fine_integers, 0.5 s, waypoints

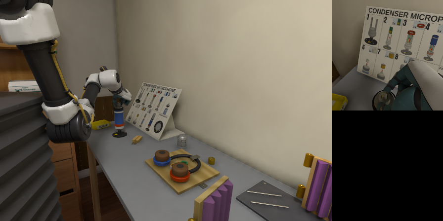R 553 -267 181, 45 37 -81, 65 -76 1, 9, tips 16 29 124, 15 62 126, 6 44 66, -10 41 59, -21 41 53. Base. Camera -410 -451 402, 96 -7 -26, -7 -100 2
55319,-26733,18078,-26350,-9689,-8604,918,1568,2920,12424,1517,6248,12585,604,4428,6574,-999,4144,5903,-2136,4071,5308,0,0,0

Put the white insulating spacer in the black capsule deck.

55096,-26965,19480,-26354,-9689,-8606,1453,1559,2464,12414,1513,6683,12586,590,4451,6599,-1008,4141,5917,-2102,4074,5306,-6,7,1
